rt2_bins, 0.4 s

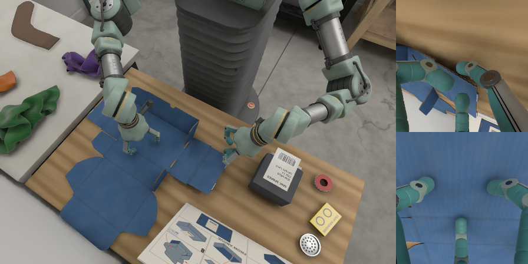R 608 -27 16, 0 -1 -100, 50 87 -1, 73, tips 0 -48 146, 37 23 145, -37 20 146. L 497 252 29, 21 -44 -87, -38 79 -49, 10, tips 0 0 147, 17 -10 108, -17 -9 109. Base. Camera 765 308 731, -36 -23 -90, -51 86 -1

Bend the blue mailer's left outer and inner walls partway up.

0 128 128 128 128 128 128 151 128 128 128 128 128 128 128 128 128 136 130 124 128 128 128 237 128 128 128 128 128 128 128 128 128 128 128 128
